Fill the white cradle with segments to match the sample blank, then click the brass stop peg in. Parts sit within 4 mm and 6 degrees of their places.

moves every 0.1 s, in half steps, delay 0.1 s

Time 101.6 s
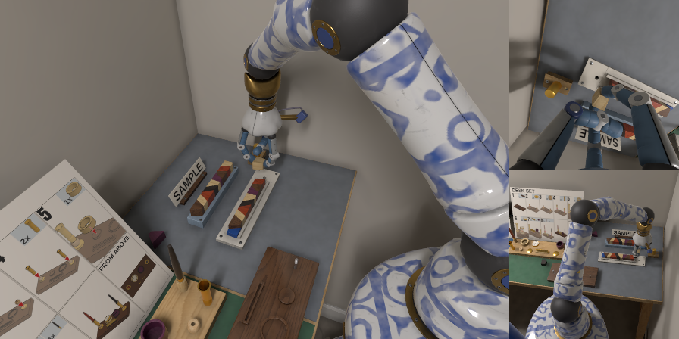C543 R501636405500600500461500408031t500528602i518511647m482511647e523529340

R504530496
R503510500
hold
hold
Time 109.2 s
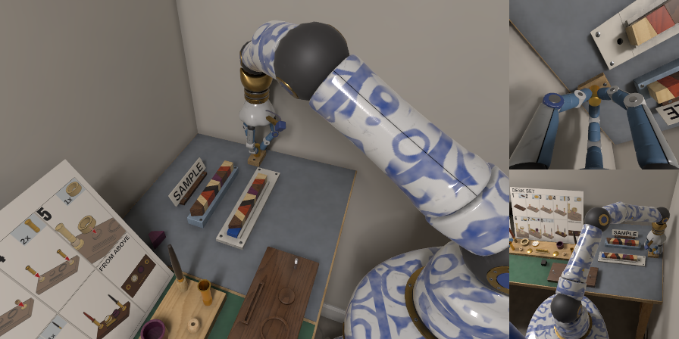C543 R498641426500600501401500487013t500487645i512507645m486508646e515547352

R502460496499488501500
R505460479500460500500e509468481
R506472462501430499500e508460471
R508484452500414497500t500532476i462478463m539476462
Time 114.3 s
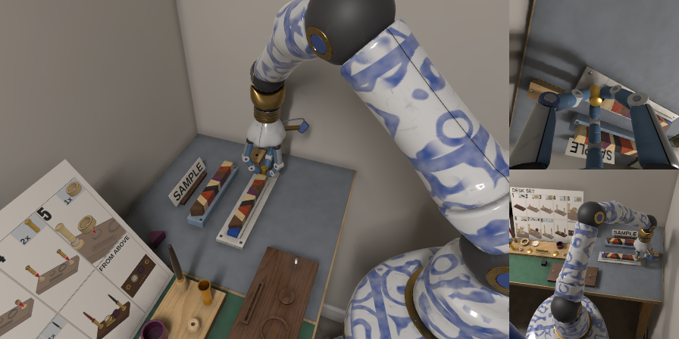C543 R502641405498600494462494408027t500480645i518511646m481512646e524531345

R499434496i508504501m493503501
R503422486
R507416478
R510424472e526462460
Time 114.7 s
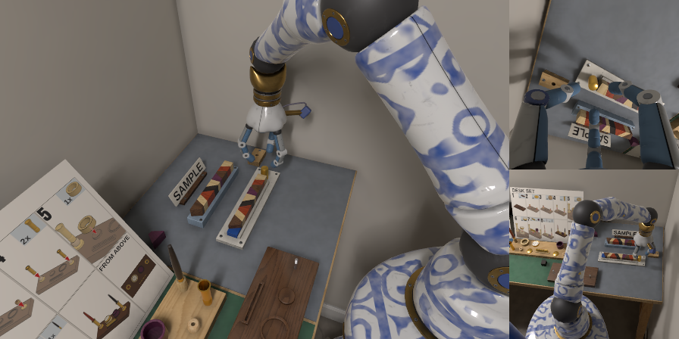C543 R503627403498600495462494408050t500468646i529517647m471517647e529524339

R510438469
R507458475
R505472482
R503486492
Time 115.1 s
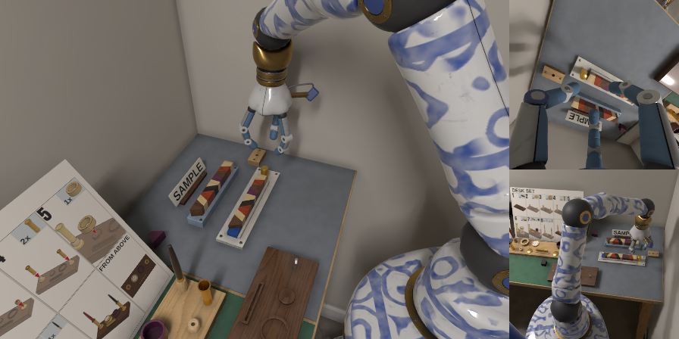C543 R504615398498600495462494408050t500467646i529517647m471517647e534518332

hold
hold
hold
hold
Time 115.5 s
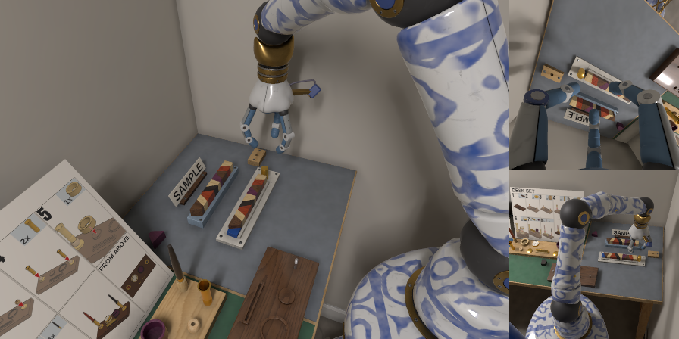C543 R505614397498600494462494408050t500467646i529517647m471517647e534518332

hold
hold
hold
hold
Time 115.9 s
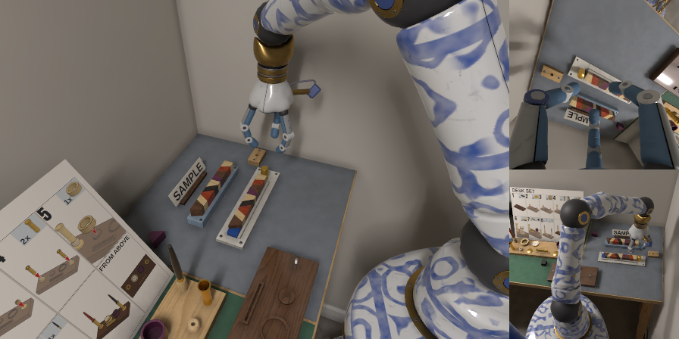C543 R505614397498600494462494408050t500467646i529517647m471517647e534518332

hold
hold
hold
hold
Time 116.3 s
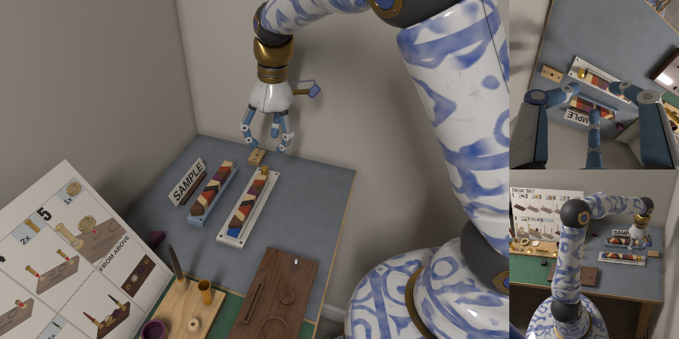C543 R505614397498600494462494408050t500467646i529517647m471517647e534518332

done
